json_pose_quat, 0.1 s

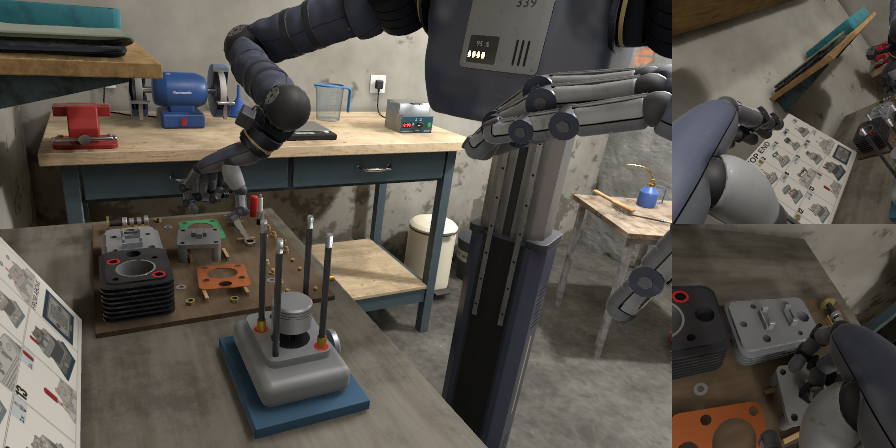R 406 -327 970, 21 8 -97, 37 -93 0, 36, tips 15 12 114, 15 82 113, 6 44 74, -10 40 66, -21 39 60. L 594 259 1190, 3 -65 -76, -4 76 -65, 96, tips 15 12 123, 21 -106 124, 4 -106 125, -13 -107 122, -28 -104 102. Base. Camera 895 335 1286, -72 -58 -36, -65 76 7
{"right": {"position": [0.406, -0.327, 0.970], "rotation": [0.020, -0.976, -0.185, -0.111], "gripper": 0.036, "thumb": [0.015, 0.012, 0.114], "index": [0.015, 0.082, 0.113], "middle": [0.006, 0.044, 0.074], "ring": [-0.010, 0.040, 0.066], "little": [-0.021, 0.039, 0.060]}, "left": {"position": [0.594, 0.259, 1.190], "rotation": [0.009, -0.024, 0.939, -0.344], "gripper": 0.096, "thumb": [0.015, 0.012, 0.123], "index": [0.021, -0.106, 0.124], "middle": [0.004, -0.106, 0.125], "ring": [-0.013, -0.107, 0.122], "little": [-0.028, -0.104, 0.102]}, "base": [0.000, 0.000, 0.000]}

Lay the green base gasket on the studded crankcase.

{"right": {"position": [0.391, -0.358, 0.970], "rotation": [0.011, -0.989, -0.117, -0.094], "gripper": 0.030, "thumb": [0.016, 0.016, 0.107], "index": [0.016, 0.078, 0.107], "middle": [0.006, 0.044, 0.073], "ring": [-0.010, 0.040, 0.067], "little": [-0.020, 0.039, 0.060]}}
